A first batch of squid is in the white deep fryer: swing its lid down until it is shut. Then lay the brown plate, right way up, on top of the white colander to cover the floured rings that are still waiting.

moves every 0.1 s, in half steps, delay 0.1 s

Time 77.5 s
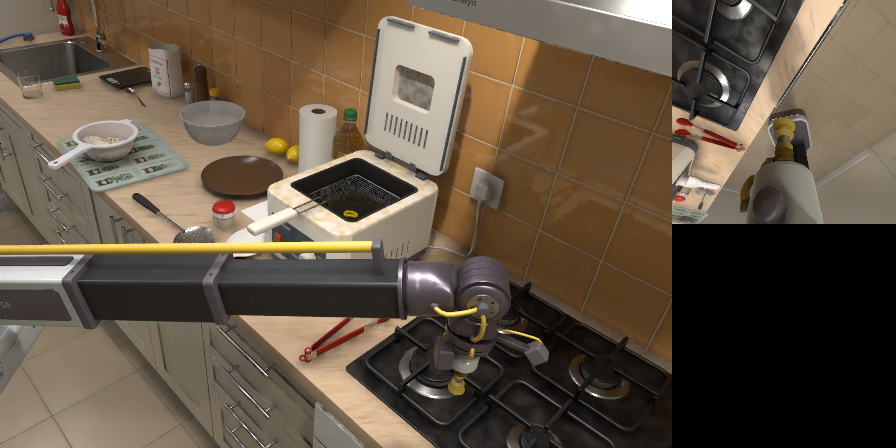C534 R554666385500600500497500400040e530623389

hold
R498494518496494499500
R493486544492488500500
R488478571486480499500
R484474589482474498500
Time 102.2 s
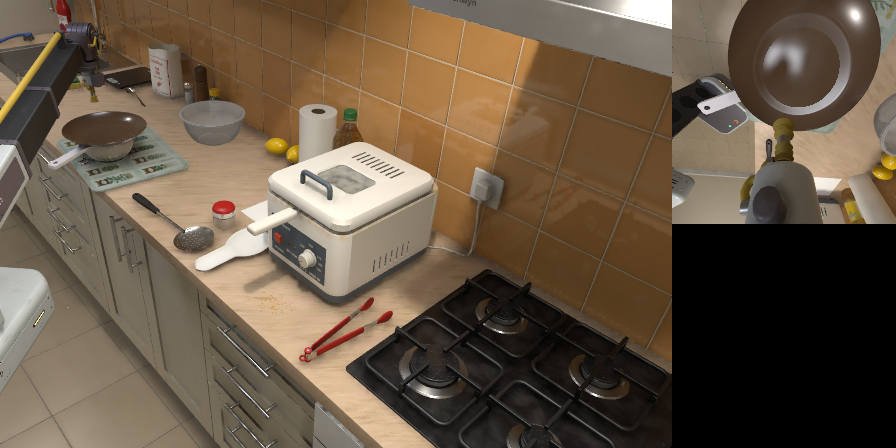C534 R330669642500600500543500590040e330625618

hold
hold
hold
hold
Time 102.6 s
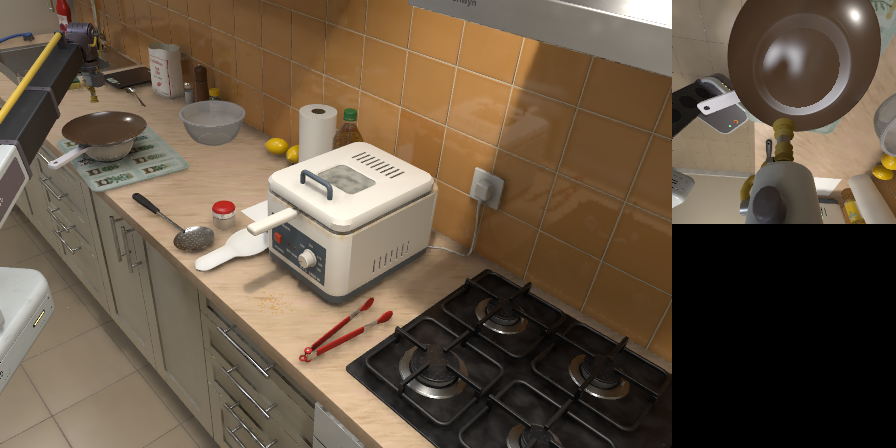C534 R330669642500600500543500590040e330626618

hold
hold
hold
hold
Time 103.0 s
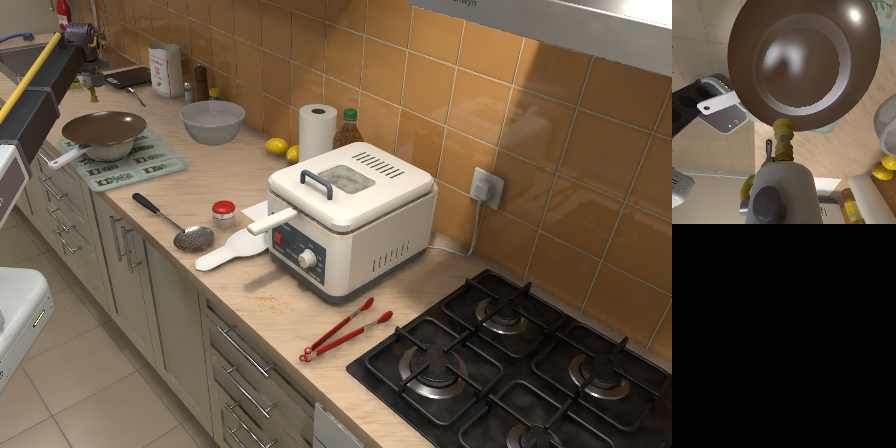C534 R330669642500600500543500590040e330626618

hold
hold
hold
hold
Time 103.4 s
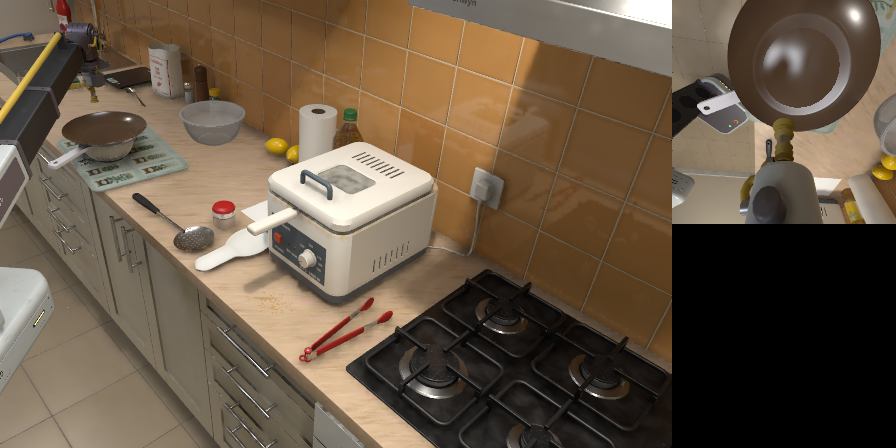C534 R330669642500600500543500590040e330626618

hold
hold
hold
hold
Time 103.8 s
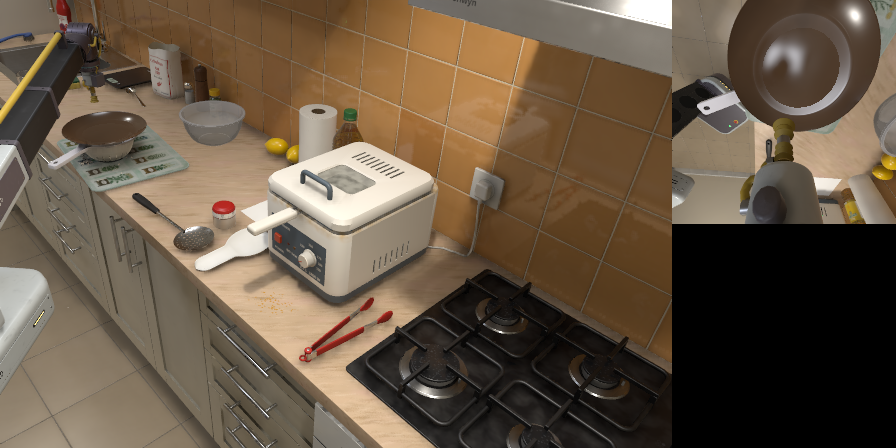C534 R330669642500600500543500590040e330626618

hold
hold
hold
hold
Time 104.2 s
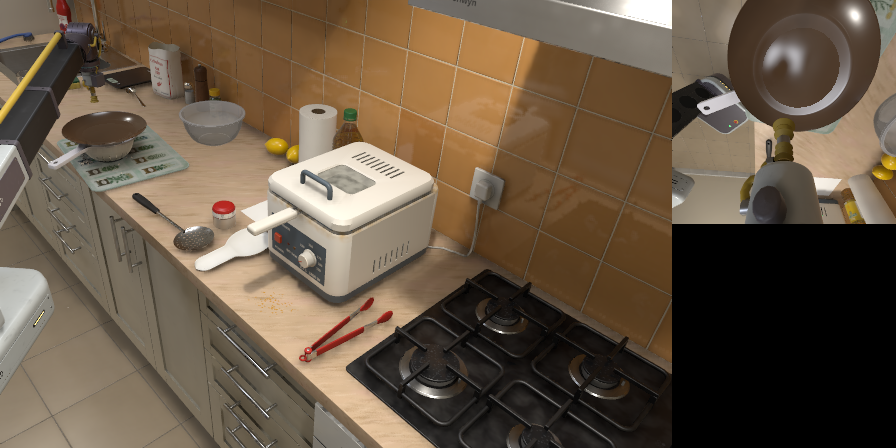C534 R330669642500600500543500590040e330626618

hold
hold
hold
hold
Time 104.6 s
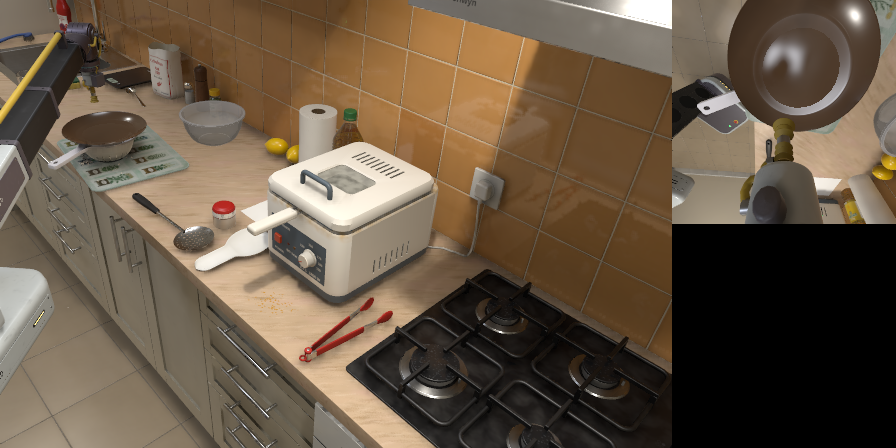C534 R330669642500600500543500590040e330626618

done
